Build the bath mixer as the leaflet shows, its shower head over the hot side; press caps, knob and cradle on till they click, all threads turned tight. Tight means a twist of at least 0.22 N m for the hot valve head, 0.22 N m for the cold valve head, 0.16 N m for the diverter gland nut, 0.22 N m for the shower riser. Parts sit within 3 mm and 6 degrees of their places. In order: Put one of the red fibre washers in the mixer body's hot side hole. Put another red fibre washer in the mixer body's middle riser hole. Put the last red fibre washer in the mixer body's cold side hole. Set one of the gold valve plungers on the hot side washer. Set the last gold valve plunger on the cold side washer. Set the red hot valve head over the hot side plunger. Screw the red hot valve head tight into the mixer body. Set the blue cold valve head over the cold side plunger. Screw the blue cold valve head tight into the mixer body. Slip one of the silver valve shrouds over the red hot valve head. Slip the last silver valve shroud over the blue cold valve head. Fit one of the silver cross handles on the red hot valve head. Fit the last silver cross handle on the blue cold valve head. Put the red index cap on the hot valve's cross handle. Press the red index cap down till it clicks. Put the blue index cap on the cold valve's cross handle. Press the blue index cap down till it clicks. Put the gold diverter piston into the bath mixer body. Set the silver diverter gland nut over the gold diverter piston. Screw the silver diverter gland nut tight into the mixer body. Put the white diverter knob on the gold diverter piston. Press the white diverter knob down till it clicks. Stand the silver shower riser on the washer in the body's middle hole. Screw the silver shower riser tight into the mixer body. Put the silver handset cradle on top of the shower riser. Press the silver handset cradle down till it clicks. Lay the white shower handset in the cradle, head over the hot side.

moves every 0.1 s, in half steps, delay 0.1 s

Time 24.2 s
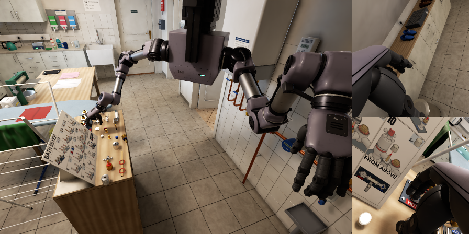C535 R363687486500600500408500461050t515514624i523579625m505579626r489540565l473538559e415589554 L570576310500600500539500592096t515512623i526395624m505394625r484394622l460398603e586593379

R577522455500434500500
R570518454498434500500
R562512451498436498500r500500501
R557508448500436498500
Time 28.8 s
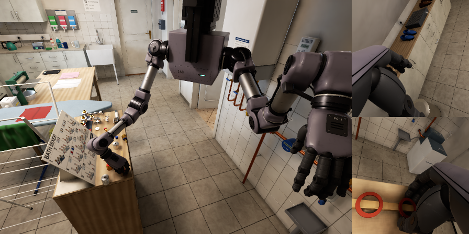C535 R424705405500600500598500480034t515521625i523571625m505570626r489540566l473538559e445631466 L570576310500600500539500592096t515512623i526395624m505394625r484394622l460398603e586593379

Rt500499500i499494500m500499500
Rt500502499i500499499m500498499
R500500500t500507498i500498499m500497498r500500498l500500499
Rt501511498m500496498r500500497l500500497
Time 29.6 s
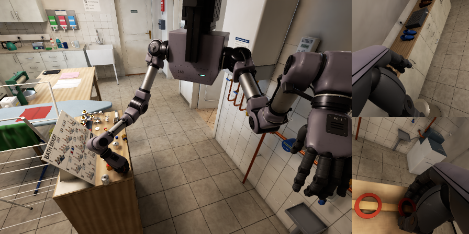C535 R424703405500600500598500481032t515522624i522569625m505568625r489540563l473538557e445631466 L570576310500600500539500592096t515512623i526395624m505394625r484394622l460398603e586593379

R473458536502532500500t500507499r500500497l500500498
R460470558500548500500i500496500l500501498
R453480571500558500500r500501498
R452486573500564498500l500501498
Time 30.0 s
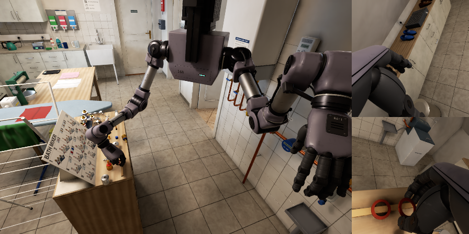C535 R418695413499600500590501457032t515522624i522569625m505568625r489540559l473538554e442635481 L570576310500600500539500592096t515512623i526395624m505394625r484394622l460398603e586593379

R450488576500566498500r500501499
R448490574498566500500
R449490570498564500500r500501499l500501499
R449490568500564500500
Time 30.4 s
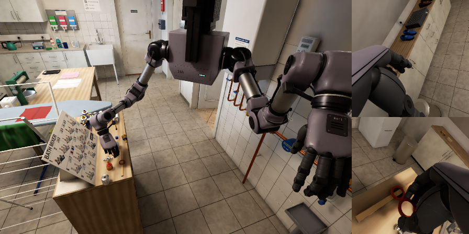C535 R406692430500600501556501417032t515522624i522569626m505568625r488541558l473539552e431630517 L570576310500600500539500592096t515512623i526395624m505394625r484394622l460398603e586593379

R448490566500566500500
R450492561500566500500
R454492559498564500500
R453492555498564502500
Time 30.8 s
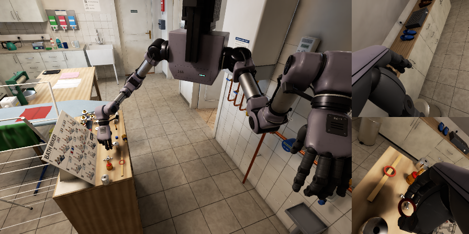C535 R395690443500600501512501401032t515522624i522569626m505568625r488542558l472540552e425618536 L570576310500600500539500592096t515512623i526395624m505394625r484394622l460398603e586593379

R455492553500564502500
R458494548500564500500
R458494548500564500500
R456494548500564502500
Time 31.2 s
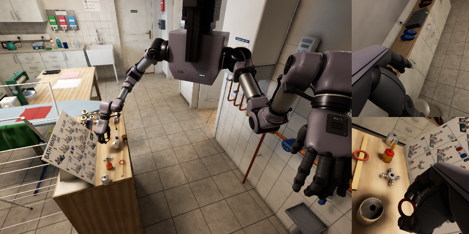C535 R386688454501600500466501406032t515522624i522569626m505568625r488542558l472540552e425610546 L570576310500600500539500592096t515512623i526395624m505394625r484394622l460398603e586593379

R452494549500566502500
R453494551500566502500
R451494551500566502500
R449492551500568502500
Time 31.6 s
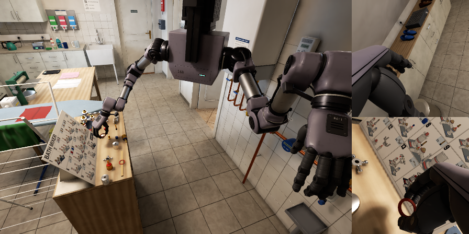C535 R378687463500600500431500427032t515522624i522569626m505568625r488542558l472540552e425607550 L570576310500600500539500592096t515512623i526395624m505394625r484394622l460398603e586593379

R449492551500568500500
R447492554500566500500
R441490557500566502500
R435490559500564502500
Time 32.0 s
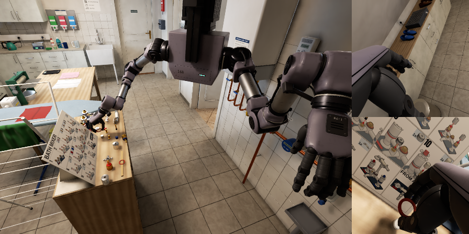C535 R367685474500600500405500467032t515522624i522569626m505568625r488542558l472540552e422602551 L570576310500600500539500592096t515512623i526395624m505394625r484394622l460398603e586593379

R430490564502564500500
R425488569502564500500
R419486572500562500500
R415486574500558502500
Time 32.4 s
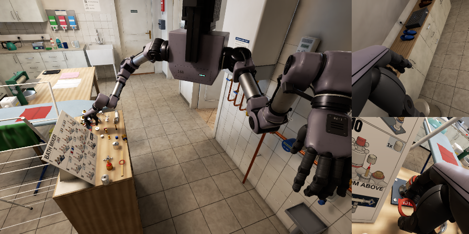C535 R352683488500600500401500513032t515522624i522569626m505568625r488542558l472540552e415597549 L570576310500600500539500592096t515512623i526395624m505394625r484394622l460398603e586593379

R413486575502554502500
R413488573502552500500
R411488571502548500500
R425490559502538500500
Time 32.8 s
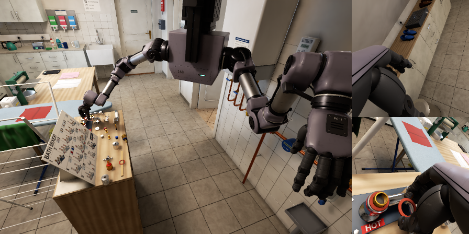C535 R331680505500600500416500554032t515522624i522569626m505568625r488542558l472540552e409596541 L570576310500600500539500592096t515512623i526395624m505394625r484394622l460398603e586593379

R444492546500530500500
R467496527500518500500
R487500510
hold
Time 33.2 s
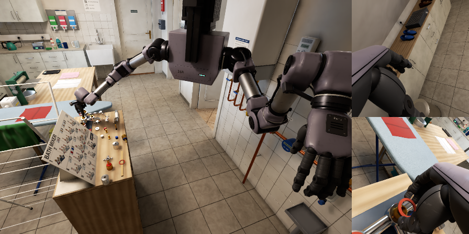C535 R323679512501600500424501565032t515522624i522569626m505568625r488542558l472540552e408600536 L570576310500600500539500592096t515512623i526395624m505394625r484394622l460398603e586593379

hold
R500500500
R503506504497500505500
R503512506493500509500
R503522504
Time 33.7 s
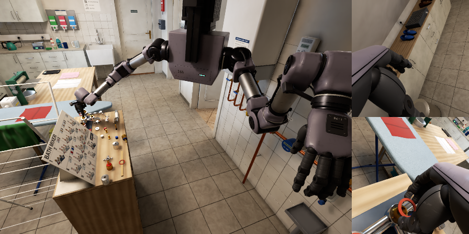C535 R323679512499600499424500565032t515522624i522569626m505568625r488542558l472540552e409600536 L570576310500600500539500592096t515512623i526395624m505394625r484394622l460398603e586593379

R502528500
R502530498
R500528500500500502500
hold
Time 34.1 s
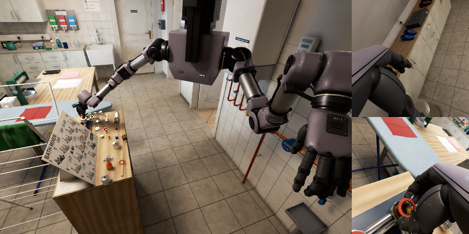C535 R323684512497600497424500565032t515522624i522569626m505568625r488542558l472540552e411604535 L570576310500600500539500592096t515512623i526395624m505394625r484394622l460398603e586593379

R500506500
hold
hold
Rt501506499i500497499m500498500
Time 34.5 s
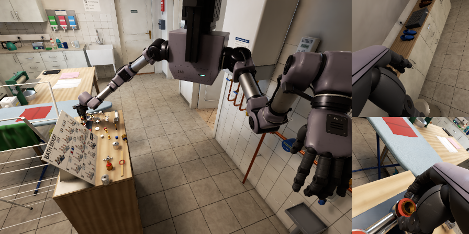C535 R323686512496600497424499565032t515522624i522569626m505568625r488542558l472540552e412607534 L570576310500600500539500592096t515512623i526395624m505394625r484394622l460398603e586593379

R502498500t500502500i500499500m500499500
Rt500499500i500501500m500501500
R500500500
Rt500499500i500501500m500501500
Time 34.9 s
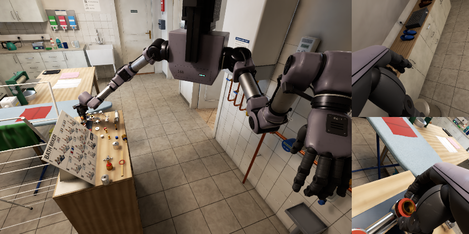C535 R323686513496600497424499565034t515521624i522570626m505569626r488542558l472540552e412606534 L570576310500600500539500592096t515512623i526395624m505394625r484394622l460398603e586593379

R500498500t500499500i500501500m500501500
R500484500t500497500i500503500m500503500
R500472500t500494500i501508500m500508500r500499502l500499502
R498466500t500493500i501509500m500509500r500499505l500499504
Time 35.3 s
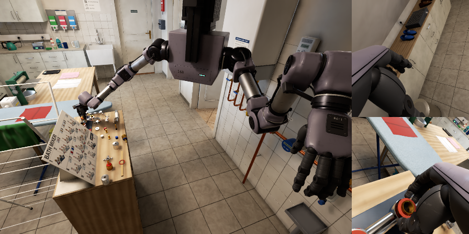C535 R323684512496600497424499565038t515519624i523572626m505571625r488542558l472540552e411603536 L570576310500600500539500592096t515512623i526395624m505394625r484394622l460398603e586593379

R500472500t500496500r500499506l500498505
R500482500r500499505l500499505
Rr500499504l500499504
hold
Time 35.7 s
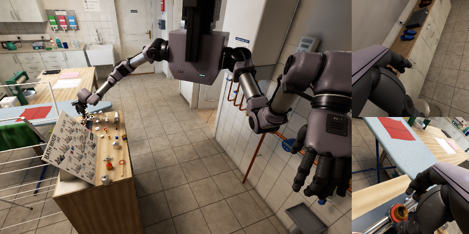C535 R323679512496600497424499565051t515514624i523580626m505579626r489540564l473538557e409598538 L570576310500600500539500592096t515512623i526395624m505394625r484394622l460398603e586593379

hold
B499500501
B493498507
B482494518
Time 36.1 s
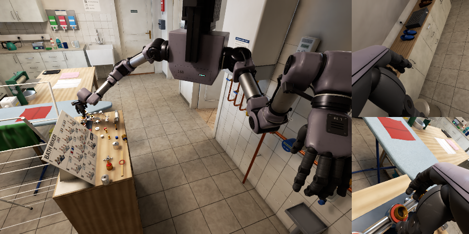C535 R323679512496600497424499565051t515514624i523580626m505579626r489540566l473537559e409598539 L570576310500600500539500592096t515512623i526395624m505394625r484394622l460398603e586593379

B468489532
B456485543
B448482553
B443480558
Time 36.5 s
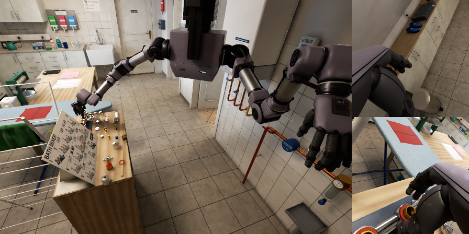C535 R323679507496600497418499557051t515514624i523580626m505579626r489540566l473537559e406598541 L589576330500600500530500596096t515512623i526395624m505394625r484394622l460398603e595593396

B439479562
B441480559
B446481555
B453483548
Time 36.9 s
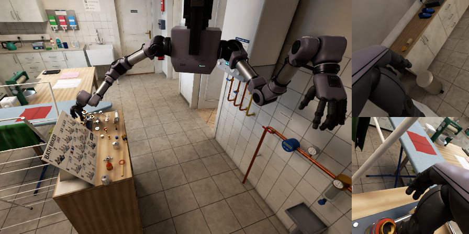C535 R324679495497600496408499540051t515514624i523580626m505579626r489540566l473537559e398598545 L619576374500600500510500599096t515512623i526395624m505394625r484394622l460398603e614593445

B464488537
B475492526
B488496513
hold
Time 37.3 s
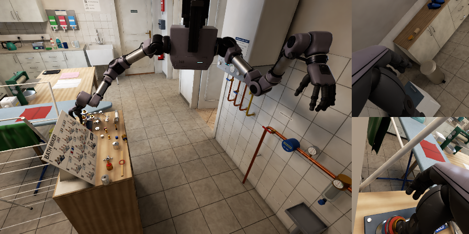C535 R325679491497600496406499533051t515514624i523580626m505579626r489540566l473537559e395598546 L629577394500600500502500600096t515512623i526395624m505394625r484394622l460398603e618593462

hold
hold
hold
hold
R527500490500498500500
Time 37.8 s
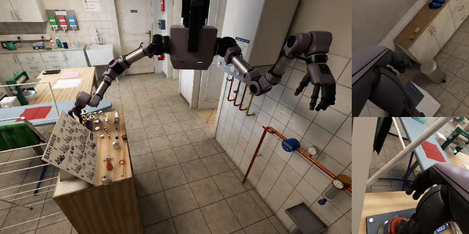C535 R325679490497600496405499533051t515514624i523580626m505579626r489540566l473537559e395598546 L629576393500600500502500600096t515512623i526395624m505394625r484394622l460398603e618593463

R558500481500496500500
R587500472500494500500
R603500466502494499500
R612500462502494499500
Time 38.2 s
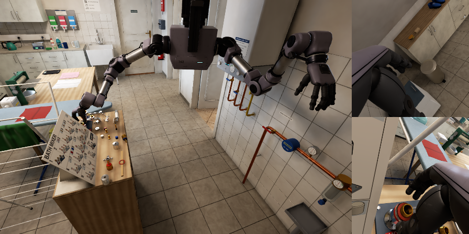C535 R338679486497600496405498530051t515514624i523580626m505579626r489540566l473537559e395597550 L629576393500600500502500600096t515512623i526395624m505394625r484394622l460398603e618593463

R614500462500494498500
R612500462500494498500
R613502458500492498500
R612504454500492498500
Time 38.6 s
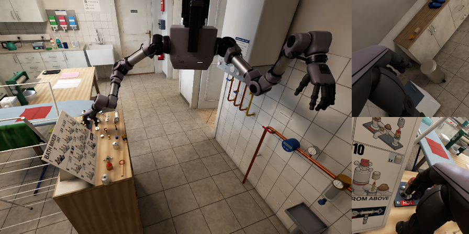C535 R361679478498600497403499526051t515514624i523580626m505579626r489540566l473537559e403610552 L629576393500600500502500600096t515512623i526395624m505394625r484394622l460398603e618593463

R609506451500492498500
R603508443502492499500
R598512436502492499500
R594516428500490498500
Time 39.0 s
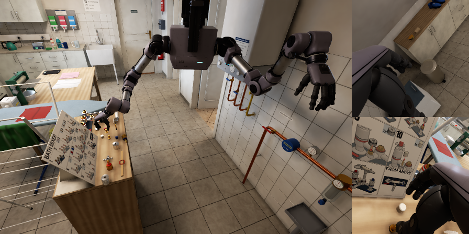C535 R384680467499600497402499520051t515514624i523580626m505579626r489540566l473537559e425630544 L629576393500600500502500600096t515512623i526395624m505394625r484394622l460398603e618593463

R589520425500490498500
R582522419502490500500
R577522412502490500500
R568526408500490500500
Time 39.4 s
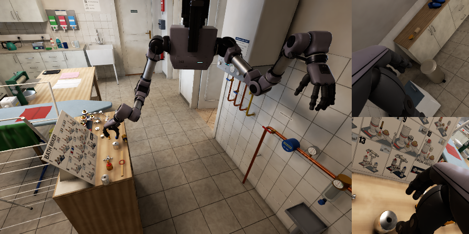C535 R402684451499600499401499513051t515514624i523580626m505579626r489540566l473537559e447640527 L629576393500600500502500600096t515512623i526395624m505394625r484394622l460398603e618593463

R561528404500490498500
R556530398500490498500
R550530399500490500500
R534526422500492500500
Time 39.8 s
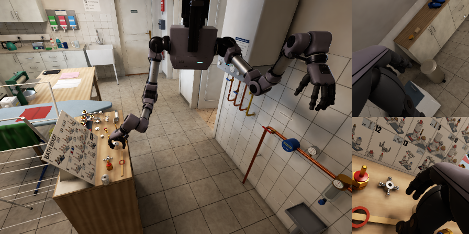C535 R414689433500600500400500506051t515514624i523580626m505579626r489540566l473537559e458639512 L629576393500600500502500600096t515512623i526395624m505394625r484394622l460398603e618593463

R522518444500494500500
R510510469500496500500
hold
hold
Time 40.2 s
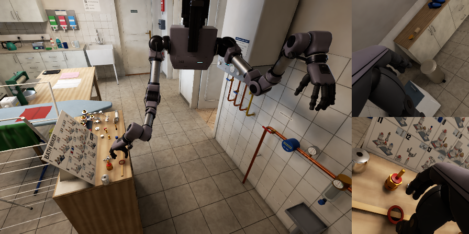C535 R420693419500600500400500501051t515514624i523580626m505579626r489540566l473537559e463635499 L629576393500600500502500600096t515512623i526395624m505394625r484394622l460398603e618593463

hold
hold
hold
R500518500
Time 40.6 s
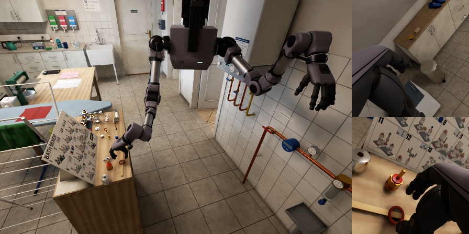C535 R419693420500600500400500501051t515514624i523580626m505579626r489540566l473537559e463635499 L629576393500600500502500600096t515512623i526395624m505394625r484394622l460398603e618593463

R502534500
R504542501
R502540500
R502534500
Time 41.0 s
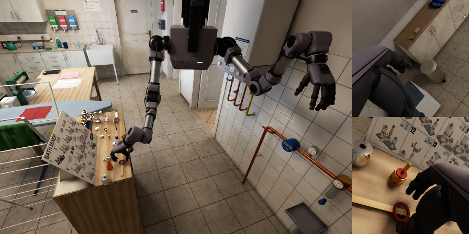C535 R420701420500600500400500501051t515514624i523580626m505579626r489540566l473537559e463635498 L629576393500600500502500600096t515512623i526395624m505394625r484394622l460398603e618593463

R500526500
R500514500
R500506502
hold
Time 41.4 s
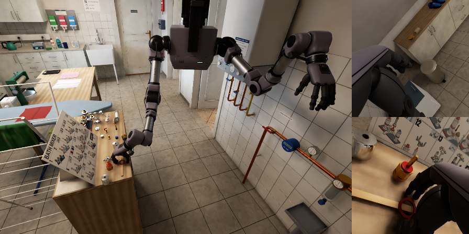C535 R420704420500600500400500501051t515514624i523580626m505579626r489540566l473537559e463634497 L629576393500600500502500600096t515512623i526395624m505394625r484394622l460398603e618593463

hold
Rt500502500i500498500m500498500
Rt500505500i500495500m500495500
Rt500505500m500495500
Rt500505500i499494500m500494500
Rt500504500i499494500m500494500
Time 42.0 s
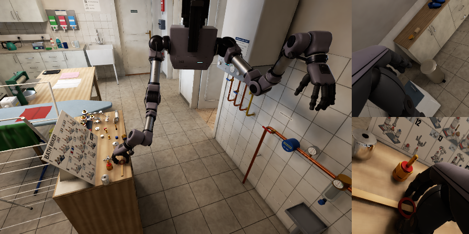C535 R420705420500600500400500501042t515518624i523575626m505575626r489540566l473537559e463634497 L629576393500600500502500600096t515512623i526395624m505394625r484394622l460398603e618593463

Rt500504500i499494500m500494500
Rt500504500i499494500m500494500
Rt500504500i499493500m500494500
Rt500501500i500498500m500499500
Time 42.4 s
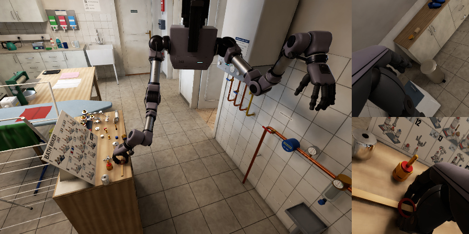C535 R420705420500600500400500501033t515521625i522569626m505568626r489540566l473537559e463634497 L629576393500600500502500600096t515512623i526395624m505394625r484394622l460398603e618593463

Rt501505499i500497499m500498499r500500499
R500496500t501509498i500497498m500498498r500500497l500500498
R500480500
R495462503500502500500t501509499i500494499m500496499r500500497l500500497
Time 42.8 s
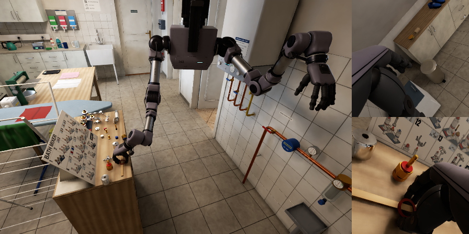C535 R420704420500600500400500501031t515522624i522568625m505567625r489540564l473537558e463635497 L629576393500600500502500600096t515512623i526395624m505394625r484394622l460398603e618593463

R478452521500506500500m500495499r500500497
R460452544500512500500t500508499l500500498
R441462566500516500500r500500497l500500498
R430472575500520500500
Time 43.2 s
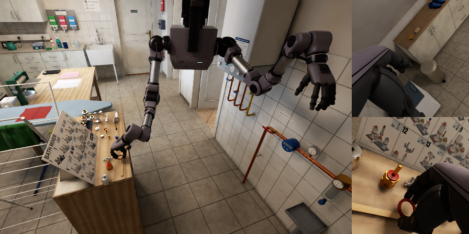C535 R414694426500600500400500507031t515521625i522568626m505567625r489540561l473537556e458637506 L629576393500600500502500600096t515512623i526395624m505394625r484394622l460398603e618593463

R424476582502522500500i500495499r500501498l500501498
R426478581502522500500
R426478581500522500500
R426478581500522500500r500501499l500501499
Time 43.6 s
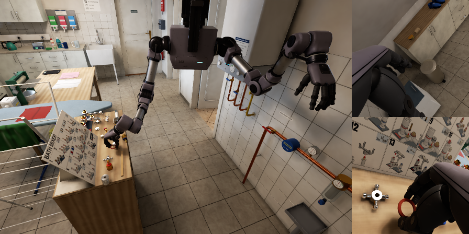C535 R399689443500600500403500523031t514521625i522568626m505567625r488541559l473538553e444638519 L629576393500600500502500600096t515512623i526395624m505394625r484394622l460398603e618593463

R426478581502522500500
R424478582502522500500
R424480582500522498500
R424484582500520498500
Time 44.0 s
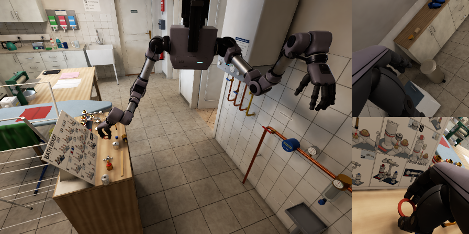C535 R383685460500600500407500538031t514521625i522568626m505567625r488541558l473539553e426632532 L629576393500600500502500600096t515512623i526395624m505394625r484394622l460398603e618593463

R424484584502522500500
R424484584502522500500
R425486580500522500500
R424488582500522500500
